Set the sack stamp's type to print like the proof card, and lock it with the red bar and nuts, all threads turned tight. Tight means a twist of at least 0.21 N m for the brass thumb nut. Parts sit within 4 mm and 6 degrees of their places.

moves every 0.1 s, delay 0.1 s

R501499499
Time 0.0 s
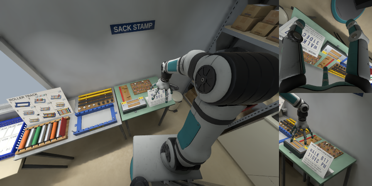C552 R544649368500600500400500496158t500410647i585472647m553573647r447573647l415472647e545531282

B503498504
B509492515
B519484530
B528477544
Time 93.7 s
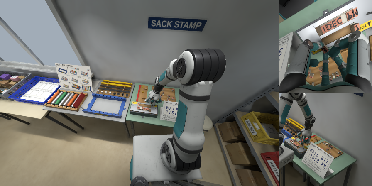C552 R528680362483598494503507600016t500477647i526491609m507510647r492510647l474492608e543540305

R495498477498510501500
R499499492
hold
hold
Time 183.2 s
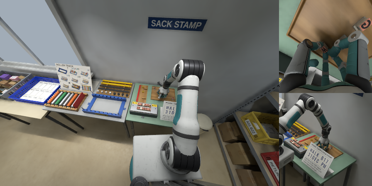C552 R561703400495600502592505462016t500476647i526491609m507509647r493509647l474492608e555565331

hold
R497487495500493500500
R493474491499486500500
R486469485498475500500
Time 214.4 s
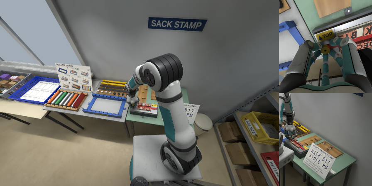C552 R485687363500600499510499401023t500478647i530490646m511515648r490515647l481494647e519547307

R501500500501538500500i496501500l499500499
R501499500501546500500i495501500
R501499500500551500500i495501500
R501499500500552501500i495502500
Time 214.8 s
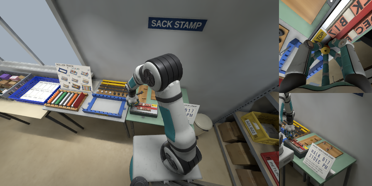C552 R485687364500600500454500411024t500478647i525492647m511515648r490516648l480494646e519547307

R501499499501552500500i495502500l500499500
R501499499500553500500i495502500
R501499499500553500500i495502500
R502500500500552500500i495502500
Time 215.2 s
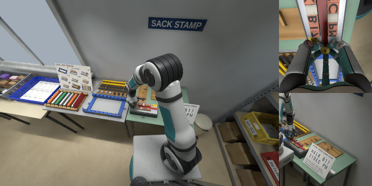C552 R485687364500600500408500460024t500478647i520493647m511515648r490516648l480493646e519547307

R501499499500552500500t500505498i495502497m494493496r504493496l504502498
R501499499500553500500t500509496i490503494m491488492r507487493l510503495
R501499500500552500500t500512494i486505491m488485489r510483489l515505492
R502499499500552500500
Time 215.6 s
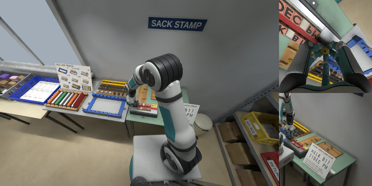C552 R485687364500600500411500545021t500479647i517493646m510513647r491515647l481494646e519547307

R502499499500553500500m489486490r509484490
R502498499500553500500l513504493
R502498498500552500500i488506493
R501499498500552500500
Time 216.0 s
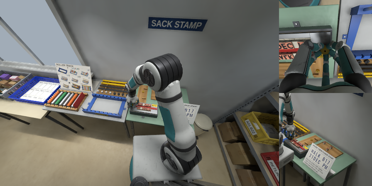C552 R485687364500600500468500595020t500480646i517493646m510513647r491515647l481494646e519547307

R501498498500552500500
R501498498500552500500
R501499498500553500500t500510495i488507492r508484490
R501498497500553501500
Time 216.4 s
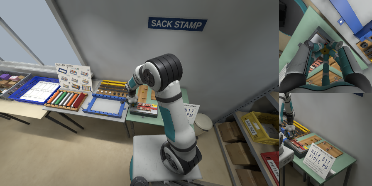C552 R485687364501600500543500590020t500480646i517494646m510513647r491515647l481494646e518547307

R500498497500552501500
R500498498500552500500
R500498498500552500500
R500498498500553500500
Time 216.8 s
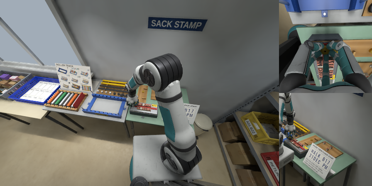C552 R485687364500600500594500534020t500480646i517494646m510514647r491516647l481494646e518547307

R499498498500553500500i488507493r507483490
R499498498500552500500
R499498498501550501500
R499498498501543501500
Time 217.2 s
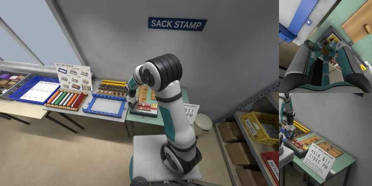C552 R485688364501600500591499458020t500480646i518494646m510514647r491515647l481494645e518547307

R499498499500532500500
R499498499500517500500
hold
hold
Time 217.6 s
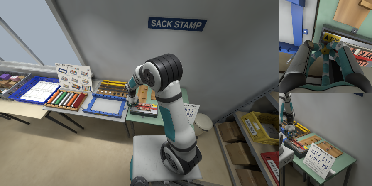C552 R485688363501600500568499427020t500480646i518494646m510514647r491515647l481494645e518547307

R501499499500500500500
hold
hold
hold
R501499499
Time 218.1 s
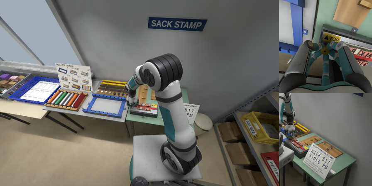C552 R485688364501600500568499427020t500480646i517494646m510514647r491515647l481494645e518547307

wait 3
Ri489507493m490487491
R500499499t500505498i495504497m495494496r503492496l506502497
R499498499500498501500t500499500i500500501m500499500r501500500l501500500
R499499499500493501500i501500500m500501500r500501500l499500500
R499499499500486500500r499500500
R500500499500471500500t500499499i500500499m500500499r499500499l499500499
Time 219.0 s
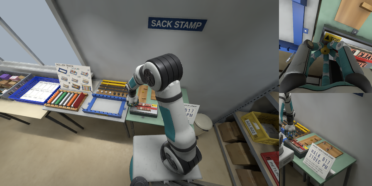C552 R485687364500600500573500432024t500478647i519494647m511516648r490517648l480494646e518547307

R500500499500456500500t500498500i501499499m501500499r499501499l498499500
R501499500500448500500t500497500i503498499m503501499r498503499l496499500
R500499500500447501500
R501499499500447501500t500499500r499502500l499500500
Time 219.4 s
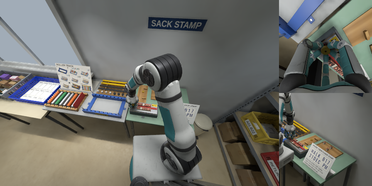C552 R485688364501600500599499490029t500476646i522493646m512518647r488519647l478493645e518547307

R502499499500447500500l501500500
R501499499500447500500
R501499499500447500500i500500501m501501500r498501500
R501499499500447501500i501500501m502502500l499500501
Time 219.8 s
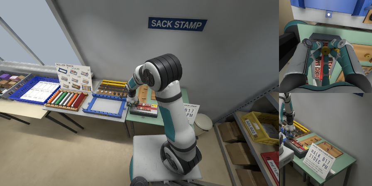C552 R485688364500600500577500563031t500475646i523492646m513518647r488520647l478493645e518547307

R501499499500447501500r498501500
R501499499500447500500
R501499499500447500500r499500500
R501499499500447500500
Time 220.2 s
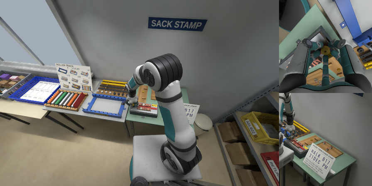C552 R485688364500600500510500600034t500475646i523492647m515520647r486521647l477493646e518547307

R501499499500448500500
R501499499500448500500
R501499499500447500500
R501499499500447500500
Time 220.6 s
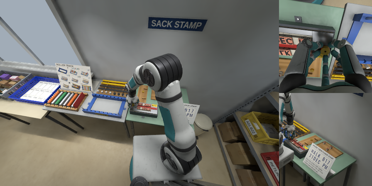C552 R485688364500600500437500577034t500475646i523492647m515520647r485520647l477493646e518547307

R501499499500447500500
R501499499500447500500
R501499499500447500500
R501499499500447500500
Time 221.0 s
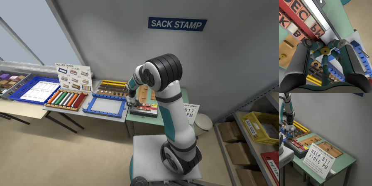C552 R485688363500600500400500510034t500475646i523492647m515520647r485520647l477493646e518547307

R501499499500447501500
R501499499500447501500
R501498500500447500500l499499500
R501498500501447500500
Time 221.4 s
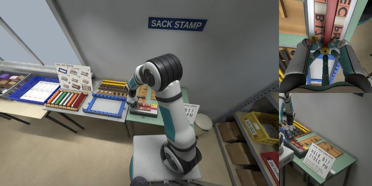C552 R485688363500600499423499436034t500475646i523492647m515520647r485520647l477493646e519547307

R501499499501447500500
R501499498500448500500
R501499499500449500500
R501499499500457500500
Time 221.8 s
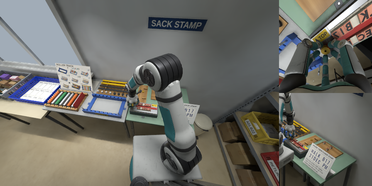C552 R485687364500600500481500402034t500475646i523492647m515520647r485520647l476492646e518547307

R501499499500468500500
R501499499500483500500
hold
hold
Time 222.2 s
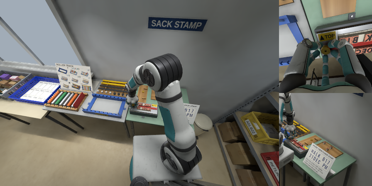C552 R485687364500600500529500404034t500475646i523492647m515520647r485520647l476492646e518547307

Rt500501500i498500500m498498499r501498500l501501500
R501499499500503500500t500504500i495501500m496495499r503496500l504502500
R501499499500509500500t500504500i495502500r503496500
R501499499500518501500t500504500i495502500m497496500r503496500l505501500
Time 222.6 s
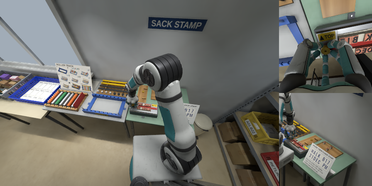C552 R485687364500600500526500403028t500478646i521493647m513517646r487518647l478493647e518547307

R501499499500532501500t500504500i495502500m500501500r503496500l505501500
R501499499500545500500t500499500i499500500m500501500r503495500l505501500
R501500499500551500500r500499499l503501500
R501500499500553500500t500505498i492503496m495494497r504494496l505502497
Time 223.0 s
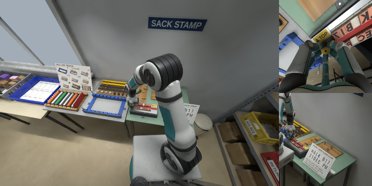C552 R485687364500600500474500404026t500478647i519493648m513517647r489516648l482494647e519547307

R501500499500553500500t500510496i486506493m492489494r507489493l511504494
R501499499500552500500t500513494i482507490m490486491r509485490l515505490
R501499499500552500500m491487492l515504491
R501499499500553500500i484507491
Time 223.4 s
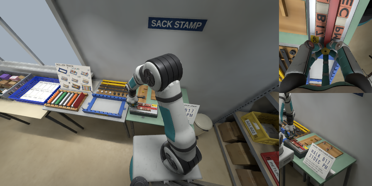C552 R485688364500600500413500450022t500480646i517493647m510515646r490516647l483495646e519547307

R501499499500553500500m492488493r508486492
R501499499500553500500
R501499499500553500500
R501499499500552500500r508485491
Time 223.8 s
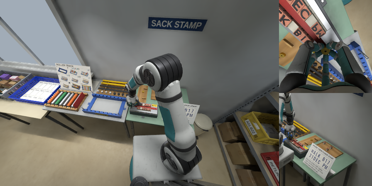C552 R485688364500600500401500516022t500480646i517493647m510515646r490516647l483495646e518547307

R500499499500552500500
R500499499500553500500
R501499499500553500500l514504492
R501499499500552501500
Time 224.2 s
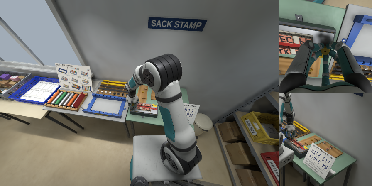C552 R485688364500600500450500586021t500480646i517493647m510515646r490516647l482495646e518547307

R501498499501552501500
R501498499500553500500
R500499499500553500500
R500499499500553500500
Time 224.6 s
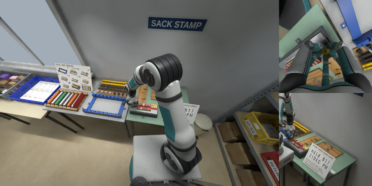C552 R485688364500600500515500599022t500481646i517493647m510515646r490516647l482495646e518547307

R500498499500552500500
R500498499500552500500
R501498499500553500500
R501498499501553500500
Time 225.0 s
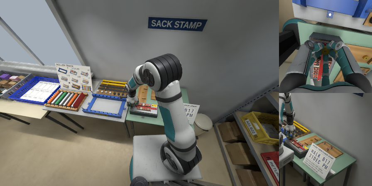C552 R485688364500600500580500560022t500481646i517493647m510515646r490516647l482495646e518547307

R500498499501553500500
R500498499500552500500i485507491m493487492r507485491
R500498499500552501500
R500498499500551500500
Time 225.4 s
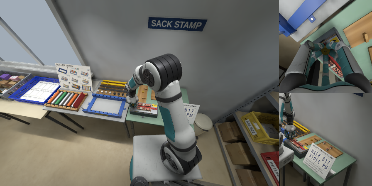C552 R485688364500600500597499476022t500481646i517493647m510515646r490516647l482495646e518547307

R500498499500543500500
R500498499500532500500
R500498499501517500500
R500498499501506500500
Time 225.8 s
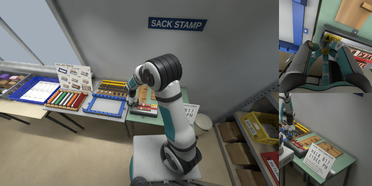C552 R485688363500600499572499430022t500481646i517493647m510515646r490516647l482495646e518547307

hold
hold
R500498499500499501500t499508496i488505494m494490494r505488494l510503495
R500498499500497501500t500503498i496502498m498497498r502496498l504501498
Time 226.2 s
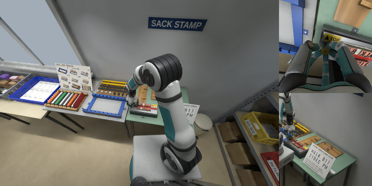C552 R485688363501600500567500426022t500481646i517493647m510515646r490516647l482495646e518547307

R501498499500493500500t500499500i501500500m501500500r500501500l499500500
R501498499500486500500
R500498499500470500500m501500500r500501500l499500500
R501499499500455500500t500499500i500499500m501500500r499501500
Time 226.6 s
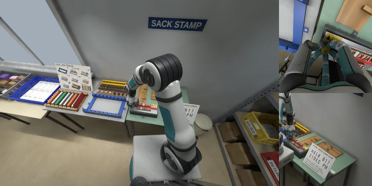C552 R485688363500600500578500438025t500479647i520493648m511517647r489517647l481494646e518547307

R501499500500448500500t500497499i502499499m502501499r498502499l497499499
R501499500500447500500t500496500i503498499m503502499r498503500l496499500
R501499499500447500500t500498500i503498499
R501499499500447500500i502499500m501502500
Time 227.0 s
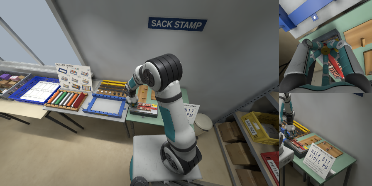C552 R485687364501600500600499509031t500476646i522492647m513519646r487519647l478493646e518547307

R501499499500447500500t500499500i502500500r498501500
R501499499500447500500
R501499499500447500500m501500500l499499500
R501499499499447500500
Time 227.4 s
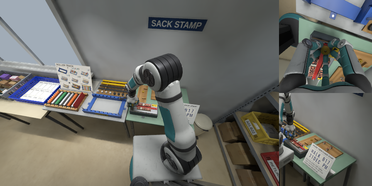C552 R485688364500600500571499570033t500475646i524492647m514520646r486520647l477493646e518547307

R501499499499447500500
R501499499500447500500
R501499499500447500500
R501499499500447500500
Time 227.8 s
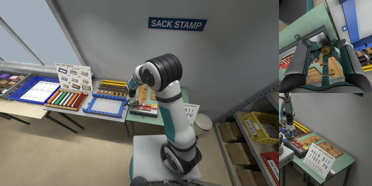C552 R485688364500600500490500600034t500475646i524492647m515520646r485521647l476492646e518547307

R501499499500447500500
R501499499500447500500
R501499499500447500500
R501499499500447500500
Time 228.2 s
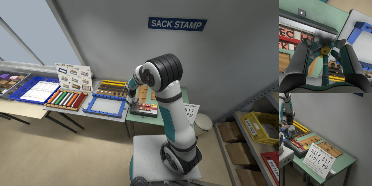C552 R485688364500600500422500563034t500475646i524492647m515520646r485521647l476492646e518547307

R501499499500447500500
R501499499500447500500
R501499499500447500500
R501499499500447500500
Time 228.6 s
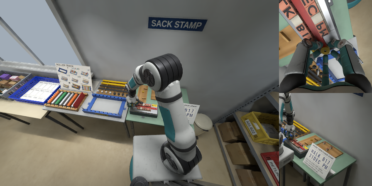C552 R485688364500600500401500490034t500475646i524492647m515520646r485521647l476492646e518547307

R501499499500447500500
R501499499500447500500
R501499499500447500500
R501499499500447500500
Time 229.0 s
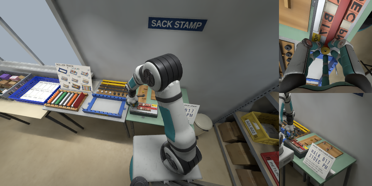C552 R485688364500600500430500429034t500475646i524492647m515520646r485521647l476492646e518547307

R501499499500447500500
R501499499500448500500
R501499499500457500500
R501499499500469501500
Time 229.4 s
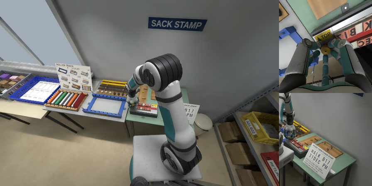C552 R485688363500600500509500400034t500475646i524492647m515520646r485521647l476492646e518547307

R501499500500483501500
R501499500500494500500
R501499499
hold
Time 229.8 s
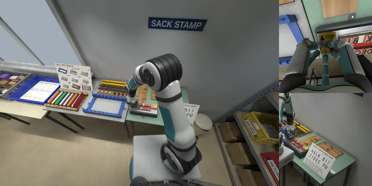C552 R485688364500600500530500405034t500475646i524492647m515520646r485521647l476492646e518547307

Rt500501500i498501499r501498499l501501500
R501499499500501500500t500504500i495502499m498497500r503495499l504502500
R501499499500503500500i495502500r503496500
R501499499500509500500t500504500m498497500r503496500l505501500
R501499499500518500500t500504500i496502500m497497500r503496500l505501500
